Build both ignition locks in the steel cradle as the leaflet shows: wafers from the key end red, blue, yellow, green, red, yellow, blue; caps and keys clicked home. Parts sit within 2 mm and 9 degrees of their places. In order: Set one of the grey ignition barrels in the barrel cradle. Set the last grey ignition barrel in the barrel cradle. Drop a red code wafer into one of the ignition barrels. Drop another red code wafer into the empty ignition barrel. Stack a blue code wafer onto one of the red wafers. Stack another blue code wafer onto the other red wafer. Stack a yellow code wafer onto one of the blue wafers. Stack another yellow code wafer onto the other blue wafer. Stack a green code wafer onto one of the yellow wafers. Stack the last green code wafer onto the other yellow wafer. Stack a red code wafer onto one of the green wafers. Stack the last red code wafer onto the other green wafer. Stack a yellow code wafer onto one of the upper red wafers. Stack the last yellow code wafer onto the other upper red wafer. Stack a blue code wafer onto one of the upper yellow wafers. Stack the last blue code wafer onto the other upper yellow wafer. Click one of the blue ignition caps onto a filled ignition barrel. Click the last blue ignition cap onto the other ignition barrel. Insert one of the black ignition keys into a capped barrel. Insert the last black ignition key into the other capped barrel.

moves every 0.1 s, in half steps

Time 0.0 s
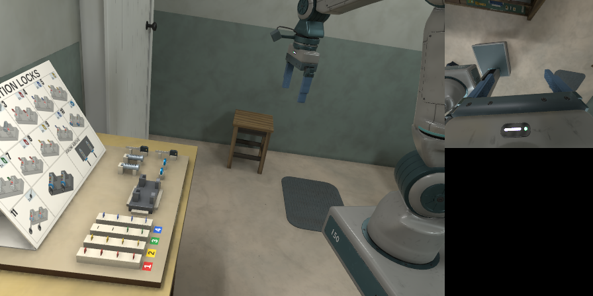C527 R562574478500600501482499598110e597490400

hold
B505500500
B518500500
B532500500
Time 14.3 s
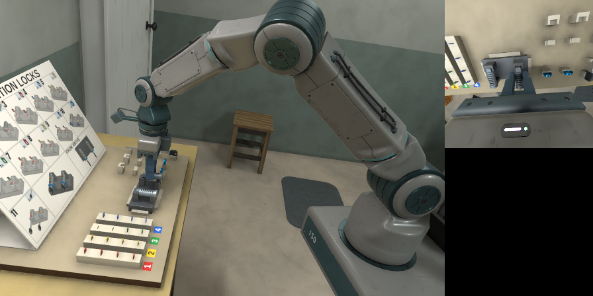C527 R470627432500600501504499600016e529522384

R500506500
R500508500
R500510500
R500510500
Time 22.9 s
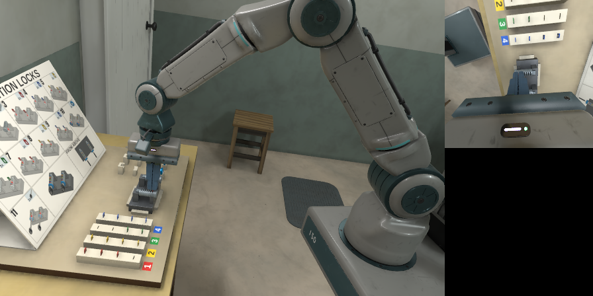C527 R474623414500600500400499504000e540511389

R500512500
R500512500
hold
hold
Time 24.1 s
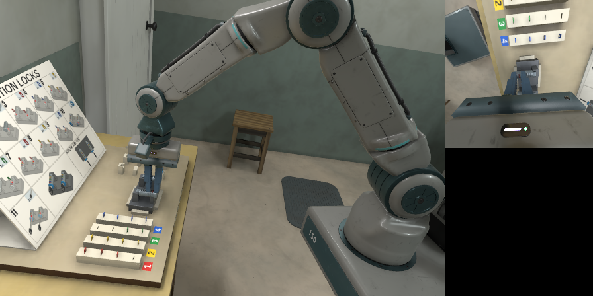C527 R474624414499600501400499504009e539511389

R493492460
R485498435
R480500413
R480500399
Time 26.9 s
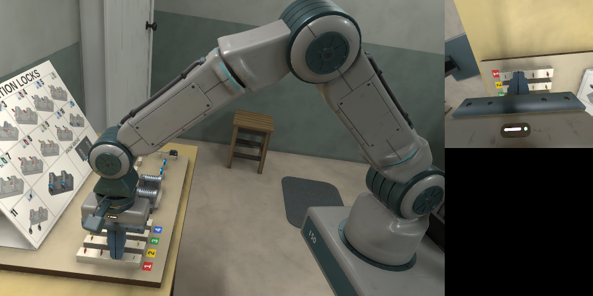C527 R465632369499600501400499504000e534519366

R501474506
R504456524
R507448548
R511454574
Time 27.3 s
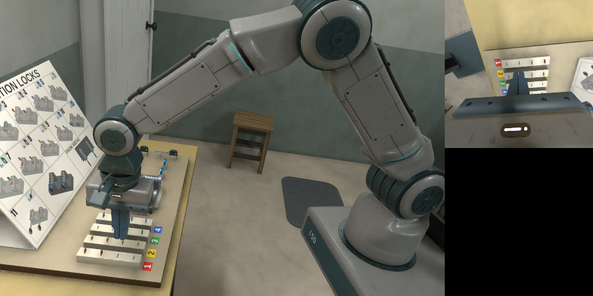C527 R466623375499600501400499504000e538515369

R516470589
R518488597
R517496599
R515500598e500496540
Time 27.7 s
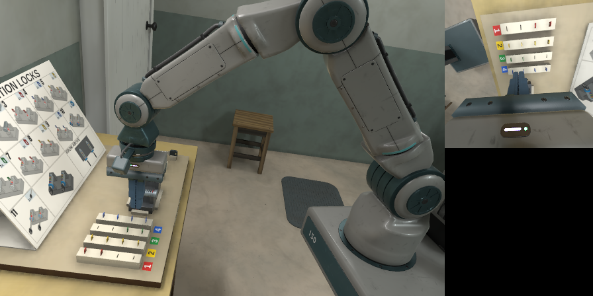C527 R469620396499600501400499504000e540511379

R516500596e499498538
R516500596e499500542
R518500597e501502546
R517500599e498504547
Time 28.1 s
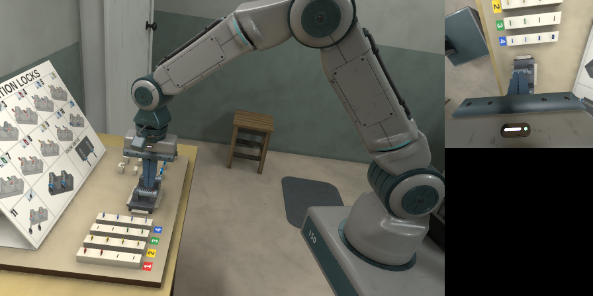C527 R473620416500600501400499504000e540511388

R516502594e497506546
R513502573e498506537
R507504548e496506524
R504506524e495506511
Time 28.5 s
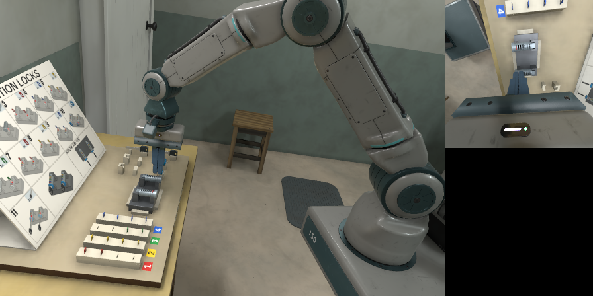C527 R475621430500600501400500504000e539512396

R502508508500500500500e495504504
R500506500
hold
hold
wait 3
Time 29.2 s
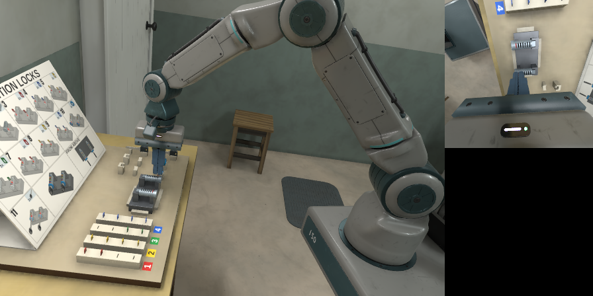C527 R475622430500600501400500504000e539512396

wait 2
R500502500
R500506500
R500510500
R501512498
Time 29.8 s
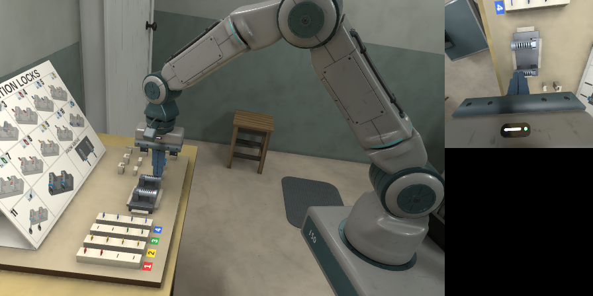C527 R475623430500600501400500504000e538513397

R501512498
R500510500
hold
hold
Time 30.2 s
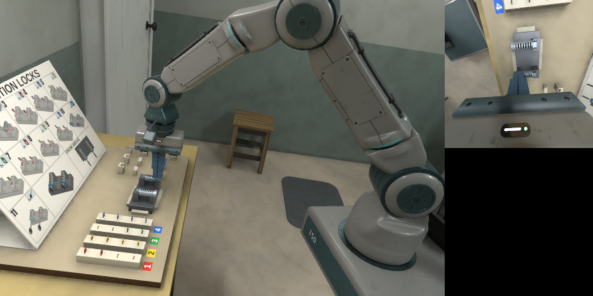C527 R475625430500600501400500504000e538514397

R500500500
hold
R500500500499500502510
R500500500499500502509
R500500500500500500500
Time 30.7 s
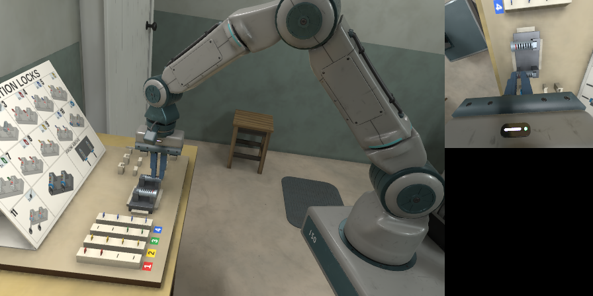C527 R475625430499600501400499504009e538514397

R500500500
R500496500
R501490498
R500486486
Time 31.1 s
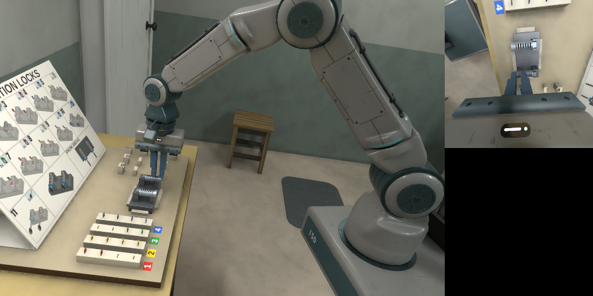C527 R475624430499600501400499504009e538513397

R499490461
R498496434
R497500412
R497504398
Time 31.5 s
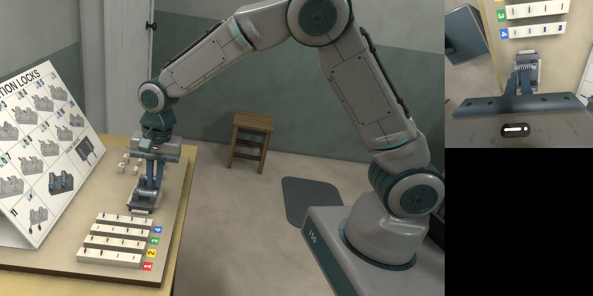C527 R475623415499600501400499504009e540511391

R496512392
R497522402e496504447
R497532427
R499534454
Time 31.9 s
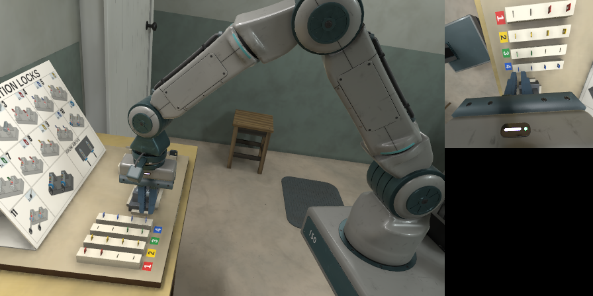C527 R474628397499600501400499503009e539511381

R499524480
R499512494
R500504500
hold
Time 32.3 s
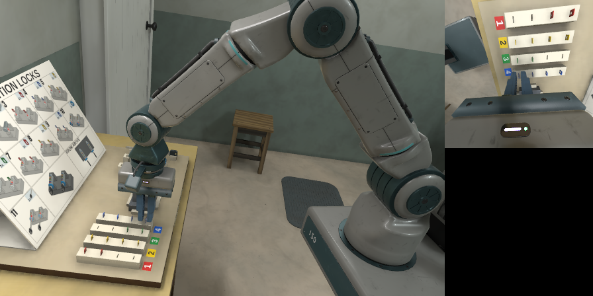C527 R474631395499600501400499504009e538513380

hold
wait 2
R500504500
R500508500
R500508500
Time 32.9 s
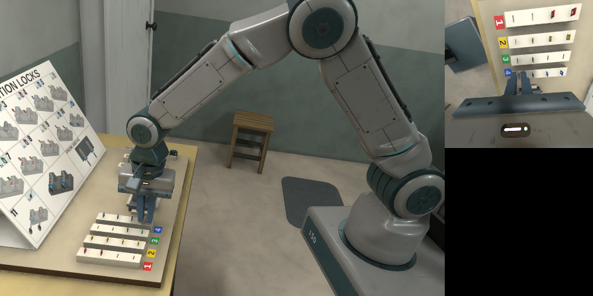C527 R474632396499600501400499504009e537513380

hold
hold
R500500500500500500491
hold
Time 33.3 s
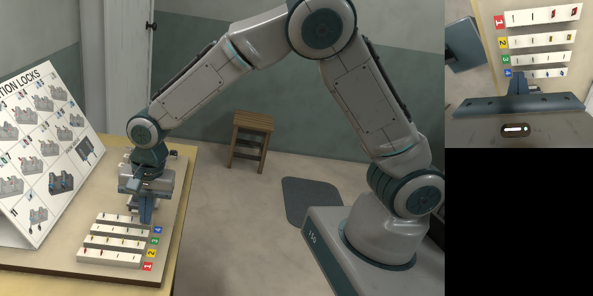C527 R474632396499600501400499504001e537514380

hold
hold
R500498500
R500488500
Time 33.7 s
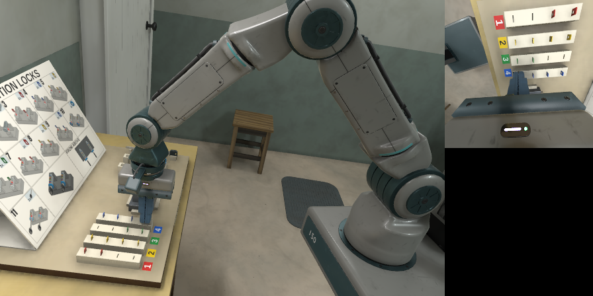C527 R474632395499600501400499504000e537514380

R500474504
R500458522
R499448545
R499456568
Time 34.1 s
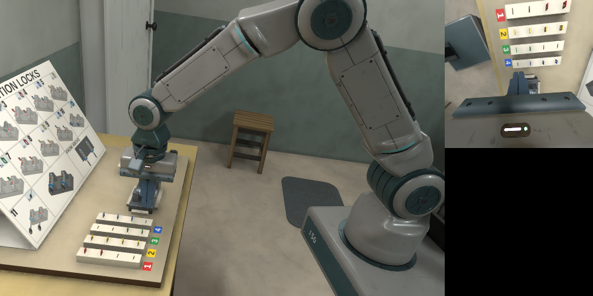C527 R474623402499600501400499504000e540510382

R497472579
R497490567
R498500547
R499506523
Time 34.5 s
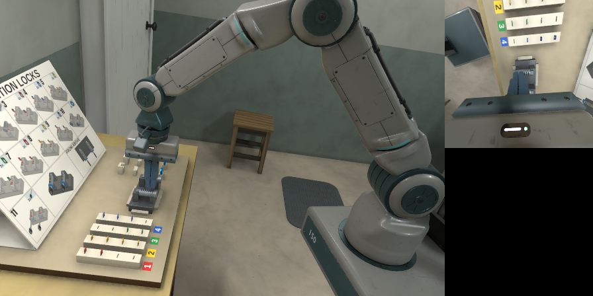C527 R473621414499600501400499504000e540510389

R500508507
hold
hold
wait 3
R500502500
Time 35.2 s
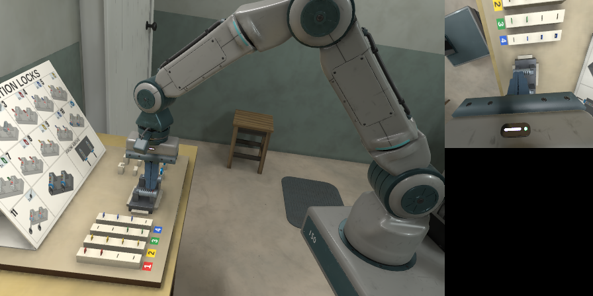C527 R473622414499600501400499504000e540511389

hold
R500506500
R500510500
R500512500
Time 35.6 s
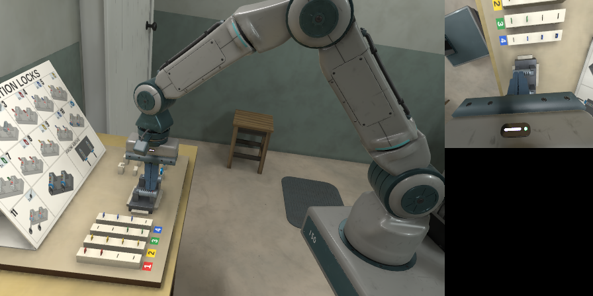C527 R473623414499600501400499504000e539511389

R500512500
R500510500
hold
hold
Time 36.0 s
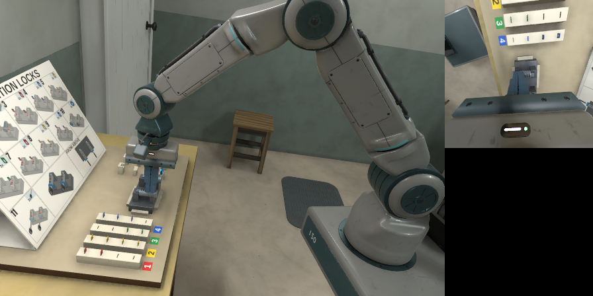C527 R473625414499600501400499504000e538512389

hold
R500500500500500500510
R500500500500500500509
hold
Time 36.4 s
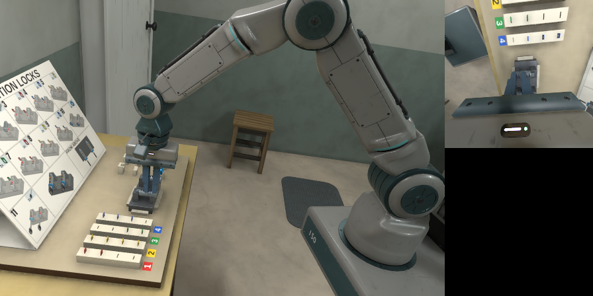C527 R473625414499600501400499504009e538512389

hold
R498496499
R499490497
R494488480
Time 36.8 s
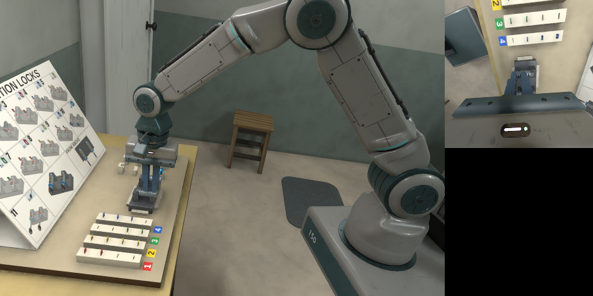C527 R473624414499600501400499504009e539512389

R479496444
R466512416e481518452
R466534413e471528453
R475542436
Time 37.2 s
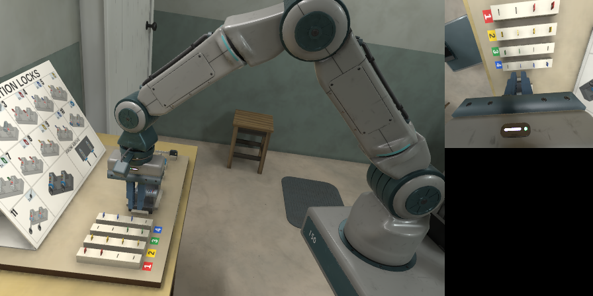C527 R467628398499600501400499503009e536515381

R487530468
R495514492500500500500
hold
hold
hold
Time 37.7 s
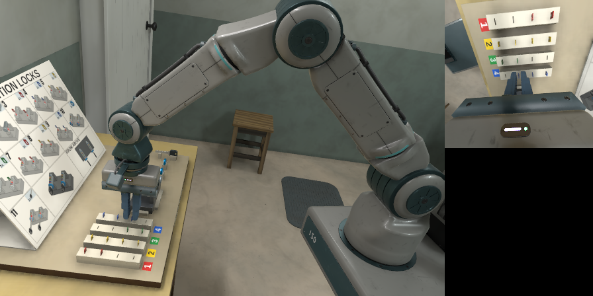C527 R466631396499600501400499503009e533517380

hold
hold
R500504500
R500508500
R502508501
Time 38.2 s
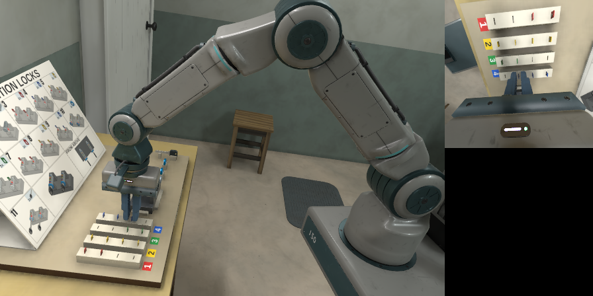C527 R466632396499600501400499503009e533518380

R502506501
R500502500
hold
R500500500500500500491
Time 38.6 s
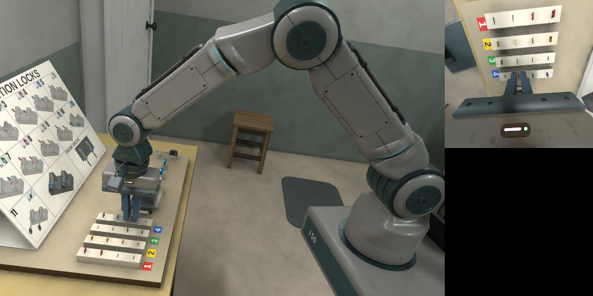C527 R466632396499600501400499503006e533518380

hold
R500498500
R500488500
R501472506
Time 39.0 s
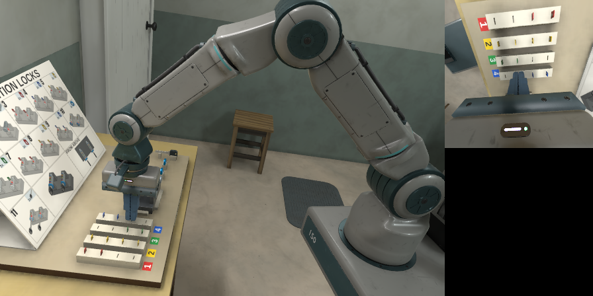C527 R466631396499600501400499503001e533518380

R507454526
R512444555
R519454584
R523474601
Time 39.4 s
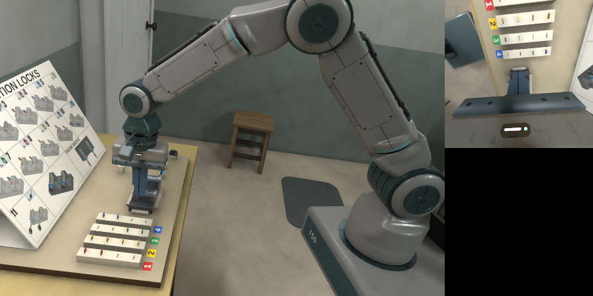C527 R469621409499600501400499504001e538513385

R526490607
R525498605
R519502584e502504534
R512506555
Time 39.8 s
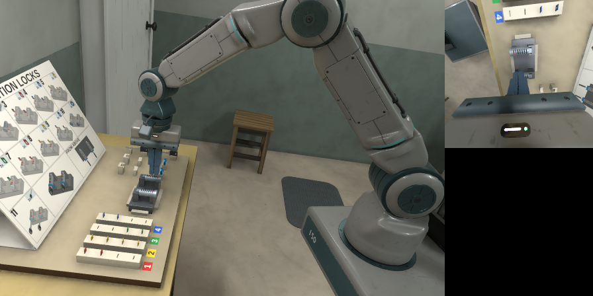C527 R473621428499600501400499504000e539512395

R505506525502500501500
R502506508
R502504501
R500504500
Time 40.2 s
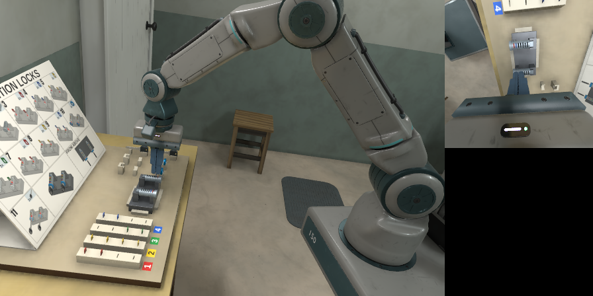C527 R474622431499600501400499504000e539513396

hold
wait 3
R501502498
R499506497
R498510499
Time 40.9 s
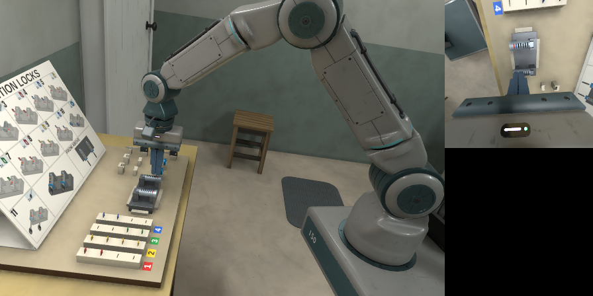C527 R474623430499600501400499504000e538513396

R500512500
R500512500
R500510500
hold
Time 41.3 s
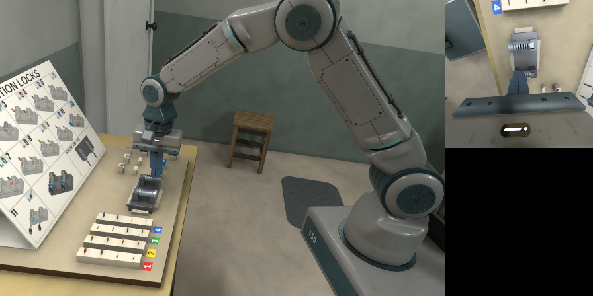C527 R474625430499600501400499504000e537514397

hold
hold
R500500500500500500510
R500500500500500500509
hold
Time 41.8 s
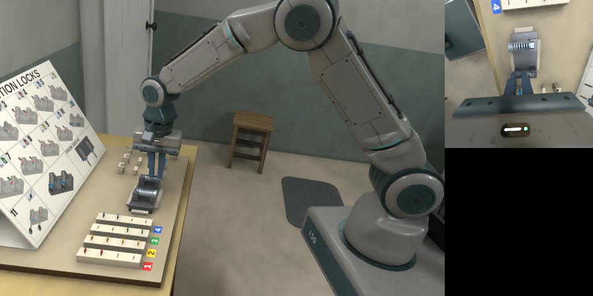C527 R474625430499600501400499504009e537514397

hold
R501496498
R500490496
R500486486
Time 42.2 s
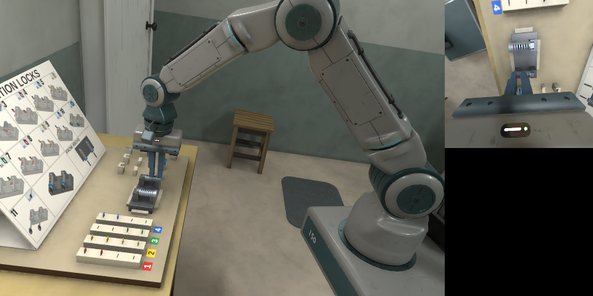C527 R474624430499600501400499504009e538514396

R498490466
R499496442
R499500421
R499500406
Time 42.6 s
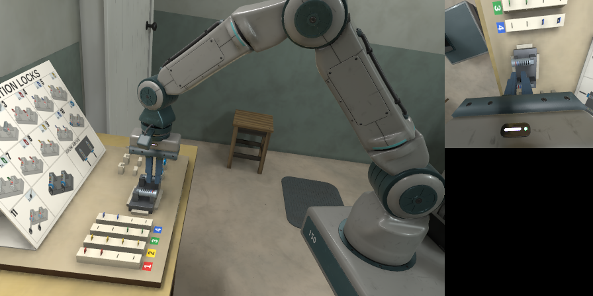C527 R473623419499600501400499504009e539512391

R500500400
R498500401e505494448
R498500401498500499500e505496448
R499504402
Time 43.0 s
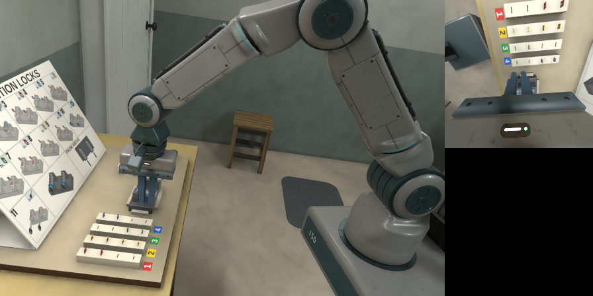C527 R473623398499600501400499504009e541510380

R499512402
R498524411
R499534432
R500532460
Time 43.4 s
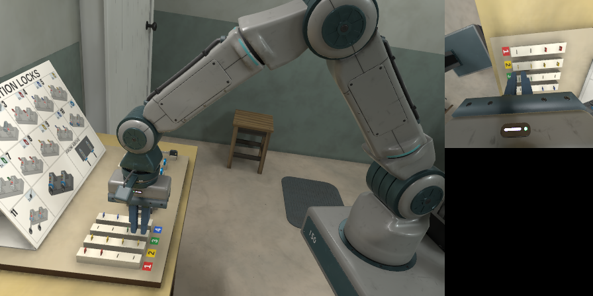C527 R473628380499600501400499504009e540512372

R501522484
R500512496
hold
hold
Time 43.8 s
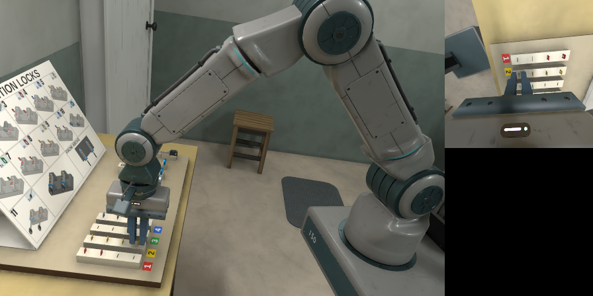C527 R473631378499600501400499504009e539513371

hold
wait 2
R498504499
R498508499
R500508500
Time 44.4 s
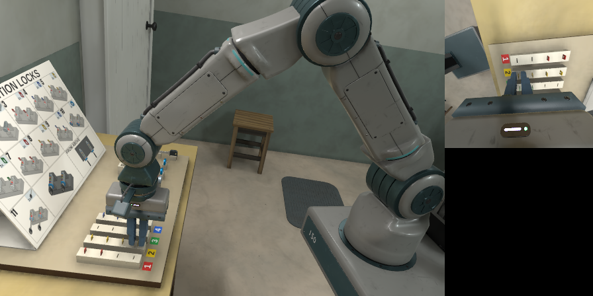C527 R473632377499600501400499504009e538514371

hold
hold
R500502500500500500491
hold
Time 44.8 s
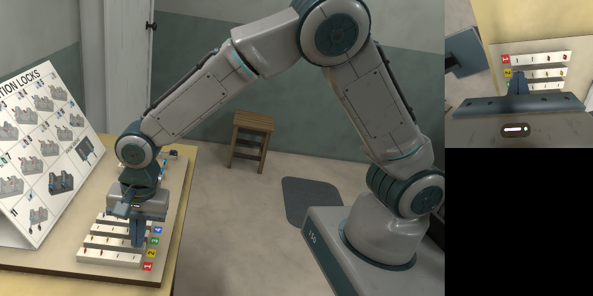C527 R473632378499600501400499504001e538514371

hold
hold
R500498500
R500488500
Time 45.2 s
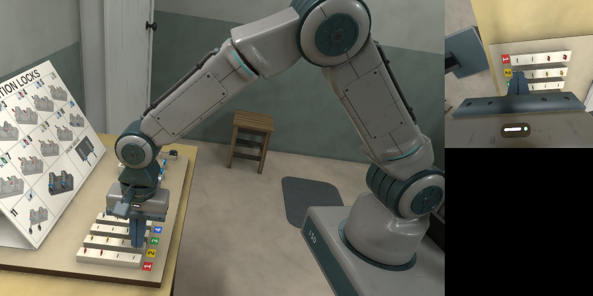C527 R473632377499600501400499504000e538514371

R501474503
R500458522
R498450544
R497456567
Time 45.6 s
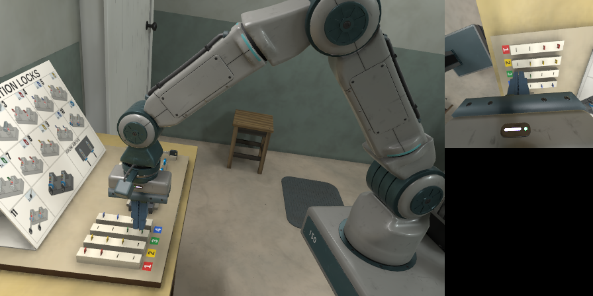C527 R473623384499600501400499504000e541510374

R498468580e506490530
R498484587
R498496587
R497502589
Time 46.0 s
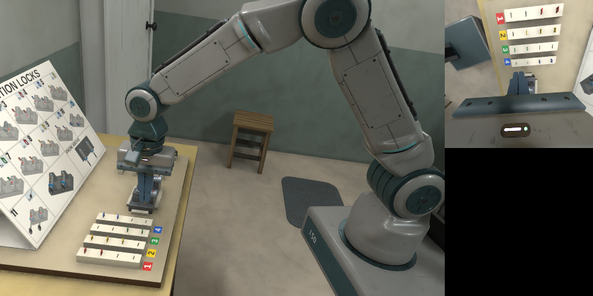C527 R472620402499600500400499504000e541509381

R498502584
R498504565
R498504544
R500506522
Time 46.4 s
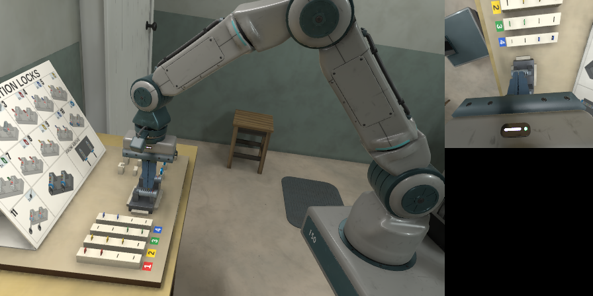C527 R472621414499600501400499504000e539511388

R500506507
R500506500
hold
hold
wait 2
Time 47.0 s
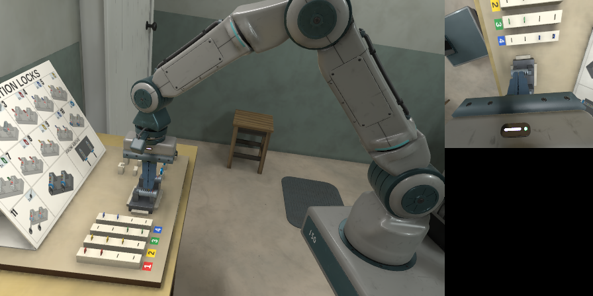C527 R472622414499600501400499504000e539512389

hold
R502502501
R502506501
R500510500
R500512500
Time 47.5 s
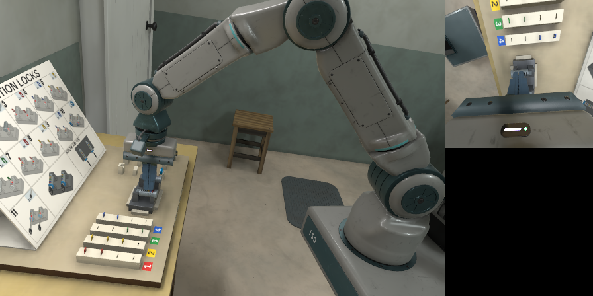C527 R472623414499600501400499503000e538512389

R500512500
R500510500
hold
hold
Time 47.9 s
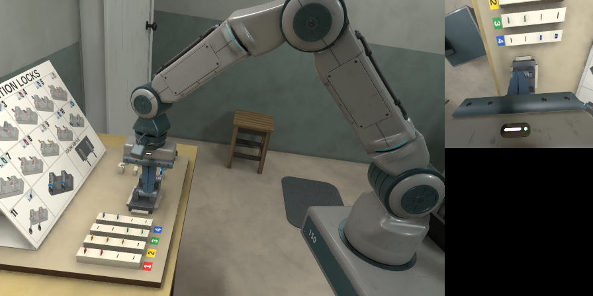C527 R472625414499600501400499503000e538513389

hold
R500500500500500500510
R500500500500500500509
hold
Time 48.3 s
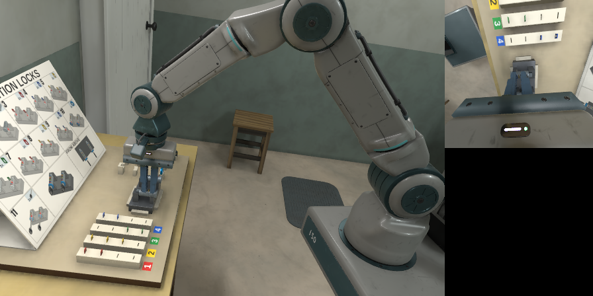C527 R472625414499600501400499504009e538513389

hold
R501496498
R500490496
R499486487
